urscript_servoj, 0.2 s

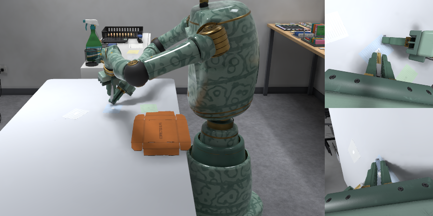R joints 62 41 -85 115 33 -60 153, 516 -75 781, 61 40 -69, -48 -51 -71, 10. L joints 82 23 -82 96 97 -82 39, 511 -9 850, 10 -38 -92, -84 -53 13, 12. Torso joints 255. Base. Camera 307 1592 1405, -2 -93 -37, -100 2 0
servoj([1.0889, 0.7164, -1.4852, 1.9989, 0.5820, -1.0520, 2.6715]) # right
rq_move(233) # right
servoj([1.4272, 0.3971, -1.4230, 1.6806, 1.6940, -1.4306, 0.6733]) # left
rq_move(228) # left
set_torso([0.255])
set_base([0.000, 0.000, 0.0000])

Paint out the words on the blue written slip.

servoj([1.0889, 0.7138, -1.4867, 1.9942, 0.5823, -1.0521, 2.6702]) # right
rq_move(254) # right
servoj([1.4028, 0.3870, -1.4298, 1.6680, 1.6631, -1.4124, 0.6647]) # left
rq_move(254) # left
